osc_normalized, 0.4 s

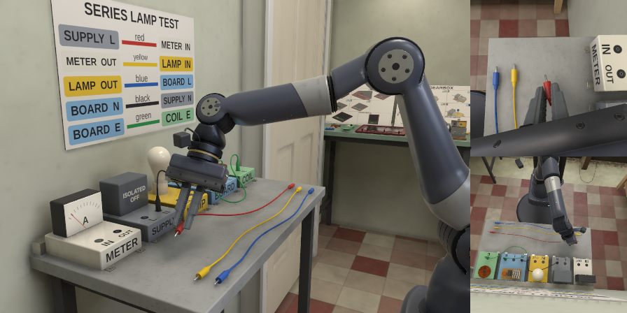R 557 251 75, 5 50 -86, 96 23 18, 11. Base. Camera 156 805 356, 45 -86 -22, -89 -46 0

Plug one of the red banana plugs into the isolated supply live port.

[0.211, 0.021, 0.211, -0.392, -0.385, 0.391, 1.00, 0.000, 0.000, 0.000]
